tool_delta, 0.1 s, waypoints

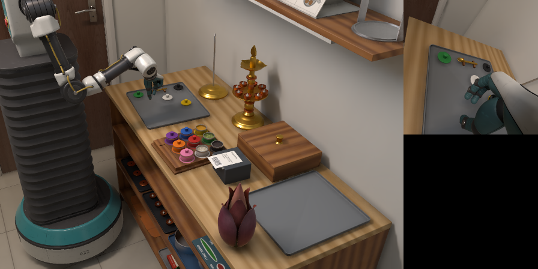R -216 1026 1857, 0 100 0, 15 0 99, 29, tips 15 25 124, 24 69 125, 6 68 125, -10 40 66, -21 39 59. Base. Camera 1924, 1 56 83, 100 -2 0

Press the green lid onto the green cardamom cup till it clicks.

R515515500500500487501t500500500i500500500m500500500r500500500l500500500 B500500500
